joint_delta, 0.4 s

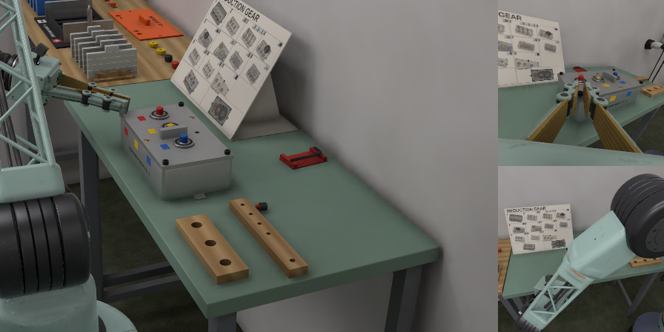R joints 2 52 96 -60 94 -28, 692 -320 112, -49 -85 -21, -87 50 0, 12. Torso joints 26. Base. Camera -1006 161 869, 80 -39 -46, -41 -91 5

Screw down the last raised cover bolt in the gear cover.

R500499500500500500514 B500500500
